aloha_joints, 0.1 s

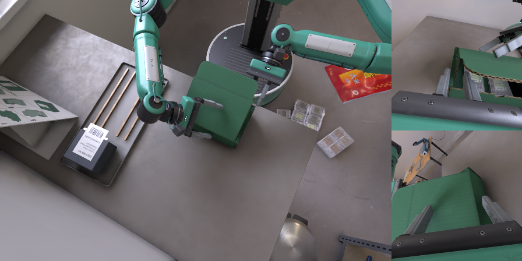R joints 83 11 -77 45 -45 83 -41, 721 36 878, -33 79 -52, 82 -3 -57, 98. L joints 86 43 -93 130 -161 84 89, 607 133 889, 90 -4 -43, -5 -100 -2, 26. Torso joints 463. Base. Camera 967 138 1588, -26 -19 -95, -41 91 -7
[1.493, 0.751, -1.622, 2.264, -2.818, 1.466, 1.547, 0.24, 1.442, 0.197, -1.347, 0.781, -0.791, 1.457, -0.714, 0.89, 0.463, 0.000, 0.000, 0.000]

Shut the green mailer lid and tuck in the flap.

[1.532, 0.790, -1.606, 2.303, -2.706, 1.474, 1.512, 0.24, 1.439, 0.196, -1.348, 0.780, -0.793, 1.455, -0.718, 0.89, 0.466, 0.000, 0.000, 0.000]
